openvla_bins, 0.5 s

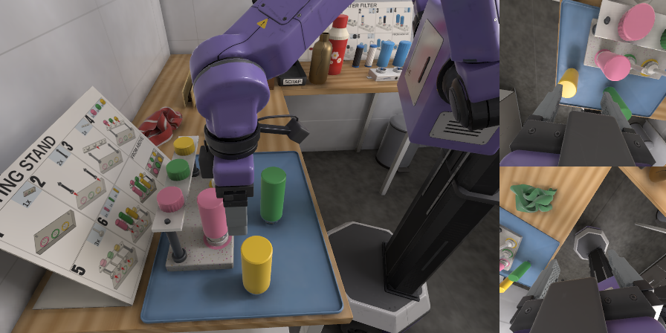R 200 -438 729, 1 76 65, 67 -49 55, 94. L -20 65 420, 1 75 66, -5 -66 75, 74. Camera 529, -1 -76 -66

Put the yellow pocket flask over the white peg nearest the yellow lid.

128 128 128 128 128 128 255 143 156 130 128 128 128 202
